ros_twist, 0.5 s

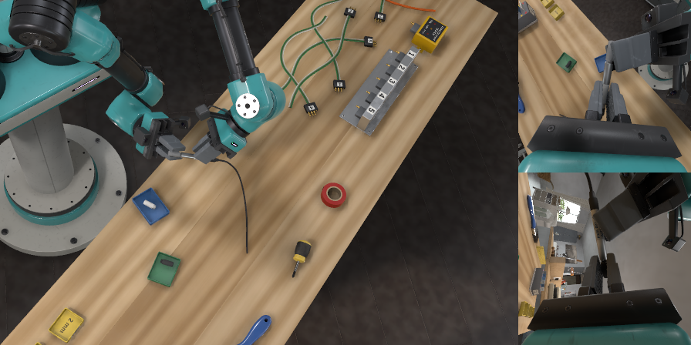R 575 105 175, 94 3 34, -30 52 80, 11. L 615 152 174, -14 -72 -68, -83 45 -31, 11. Camera 1124 -345 1451, -27 39 -88, 64 76 14

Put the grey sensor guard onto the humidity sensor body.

right_twist: {linear: {x: 0.000, y: 0.003, z: 0.002}, angular: {x: 0.12, y: 0.18, z: -0.06}}
right_gripper: {position: 0.000}
left_twist: {linear: {x: 0.000, y: 0.000, z: 0.000}, angular: {x: 0.00, y: 0.00, z: 0.00}}
left_gripper: {position: 0.000}
